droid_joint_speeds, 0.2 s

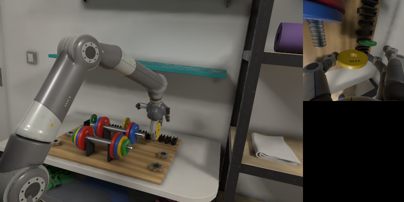R joints 7 26 -10 89 4 52 -44, 728 -143 103, 40 3 -92, 91 7 40, 81, tips 0 -56 176, 30 95 176, 0 49 177, -30 96 176. Torso joints 602. Base. Camera -299 -486 522, 91 34 -24, 37 -92 9

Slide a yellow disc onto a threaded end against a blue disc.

[-0.09, -0.26, -0.09, 0.35, -0.32, 0.29, 0.03, 0.56, 0.000, 0.000, 0.000, 0.000, 0.000, 0.000, 0.000, 0.000, 0.000, 0.000, -0.005, 0.001, 0.000, 0.000, 0.000, 0.00]
